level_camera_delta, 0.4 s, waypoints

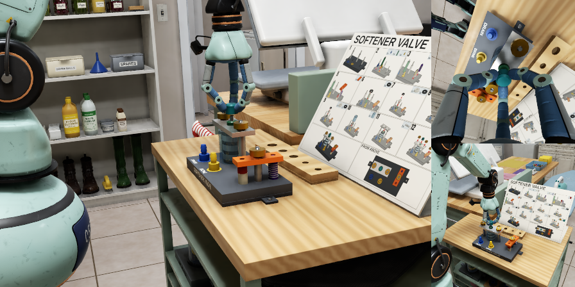R 21 194 1004, 0 100 0, 95 0 30, 20, tips 0 -17 146, 16 9 146, -16 9 146. Base. Camera 340, -1 26 96, 100 5 0

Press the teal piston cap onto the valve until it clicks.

R499507501499500499485t500513494i482490490m517491491 B500500500
